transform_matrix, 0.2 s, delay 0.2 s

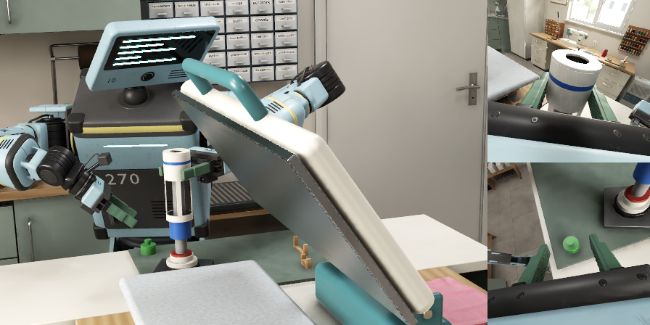R 472 32 100, -13 76 -64, 98 17 0, 63. L 609 160 238, 77 -64 -6, -64 -77 -1, 57. Camera 2248 371 622, -98 -4 -22, -3 100 -3
right matrix: -0.115 0.985 -0.131 0.472 0.630 0.174 0.757 0.032 0.768 0.005 -0.641 0.100; gripper: 0.063
left matrix: 0.041 -0.637 0.770 0.609 -0.044 -0.771 -0.635 0.160 0.998 -0.008 -0.059 0.238; gripper: 0.057

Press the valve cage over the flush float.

left matrix: 0.042 -0.637 0.770 0.609 -0.044 -0.771 -0.635 0.160 0.998 -0.007 -0.060 0.208; gripper: 0.047
